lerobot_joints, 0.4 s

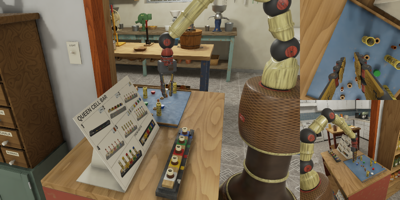R joints 5 20 26 90 0 43 76, 614 -45 112, 0 0 -100, 99 15 0, 24. Torso joints 261. Base. Camera 750 1093 595, -3 -91 -42, -100 5 -4
{"j1.pos": 4.7, "j2.pos": 20.1, "j3.pos": 26.4, "j4.pos": 90.4, "j5.pos": 0.4, "j6.pos": 43.0, "j7.pos": 76.3, "grip.pos": 18, "t1.pos": 261.1, "forward.pos": 0.0, "left.pos": 0.0, "turn_left.pos": 0.0}

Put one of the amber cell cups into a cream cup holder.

{"j1.pos": 11.4, "j2.pos": 25.2, "j3.pos": 24.8, "j4.pos": 84.5, "j5.pos": 0.5, "j6.pos": 45.5, "j7.pos": 85.5, "grip.pos": 18, "t1.pos": 261.0, "forward.pos": 0.0, "left.pos": 0.0, "turn_left.pos": 0.0}
